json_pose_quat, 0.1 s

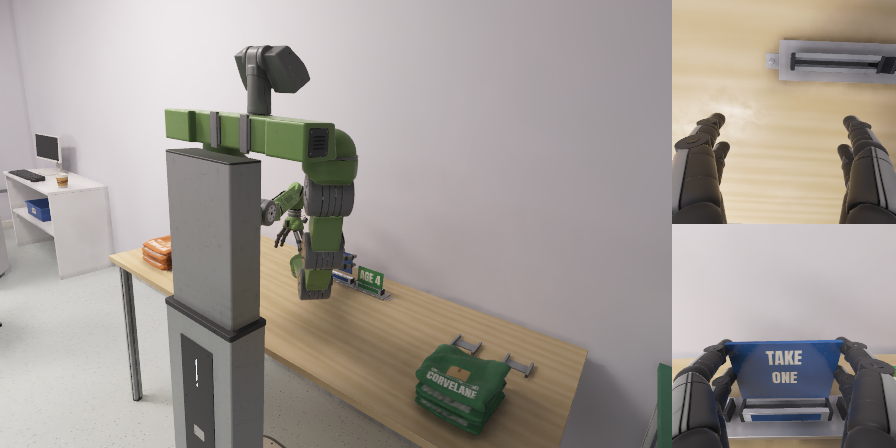R 613 134 113, 99 0 -11, 0 -100 0, 113, tips 19 -64 148, 18 65 148, -18 65 148, -18 -64 148. L 542 358 105, -10 -1 -99, 1 -100 0, 126, tips 19 74 147, 18 -74 147, -18 -74 147, -18 74 147. Base. Camera -680 -797 733, 77 57 -29, 61 -79 6
{"right": {"position": [0.613, 0.134, 0.113], "rotation": [0.001, 0.745, 0.001, 0.667], "gripper": 0.113, "thumb": [0.019, -0.064, 0.148], "index": [0.018, 0.065, 0.148], "middle": [-0.018, 0.065, 0.148], "ring": [-0.018, -0.064, 0.148]}, "left": {"position": [0.542, 0.358, 0.105], "rotation": [0.002, 0.999, 0.003, -0.050], "gripper": 0.126, "thumb": [0.019, 0.074, 0.147], "index": [0.018, -0.074, 0.147], "middle": [-0.018, -0.074, 0.147], "ring": [-0.018, 0.074, 0.147]}, "base": [0.000, 0.000, 0.000]}

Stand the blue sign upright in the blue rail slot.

{"right": {"position": [0.616, 0.132, 0.107], "rotation": [0.000, 0.754, 0.003, 0.656], "gripper": 0.098, "thumb": [0.019, -0.036, 0.150], "index": [0.018, 0.022, 0.149], "middle": [-0.018, 0.021, 0.149], "ring": [-0.018, -0.021, 0.149]}, "left": {"middle": [-0.018, -0.073, 0.147], "ring": [-0.018, 0.073, 0.146]}}
